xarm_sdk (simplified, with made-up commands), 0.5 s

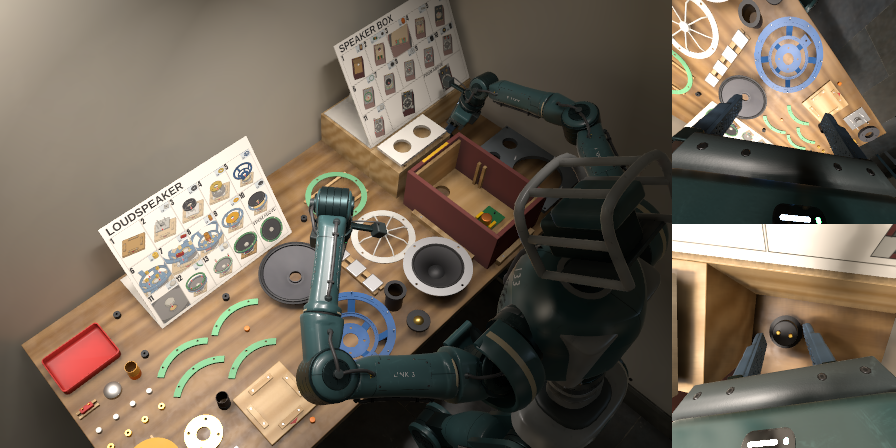R 649 -417 54, 34 13 -93, 35 -94 -1, 52. L 409 270 313, 1 0 -100, -54 84 0, 110. Base. Camera -107 750 1430, 43 -40 -81, -69 -73 0
right.set_servo_cartesian([649.2, -417.0, 54.1, -179.6, -21.4, 20.6])
right.set_gripper_position(401)
left.set_servo_cartesian([409.2, 269.8, 313.0, -179.8, 0.3, -147.3])
left.set_gripper_position(850)
base.move(0.0, 0.0, 0.0)

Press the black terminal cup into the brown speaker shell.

right.set_servo_cartesian([649.5, -416.6, 29.6, -179.7, -21.4, 20.7])
left.set_servo_cartesian([409.2, 269.9, 313.0, -179.8, 0.2, -147.3])
base.move(-0.2, 0.1, 0.0)
